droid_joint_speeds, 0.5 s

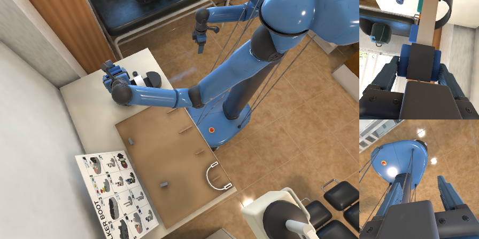R joints 1 -46 140 0 -94 0, 165 -216 103, 0 0 -100, 0 -100 0, 72. L joints 0 28 93 52 -95 125, 628 39 319, 24 -78 -57, 96 30 -1, 78. Torso joints 755. Base. Camera 421 591 1121, -5 -34 -94, -98 18 -1

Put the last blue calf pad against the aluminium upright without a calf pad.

[0.00, 0.00, 0.00, 0.00, 0.00, 0.00, 0.23, 0.00, -0.08, -0.13, -0.01, 0.13, -0.17, 0.27, 0.000, 0.000, 0.000, 0.000]
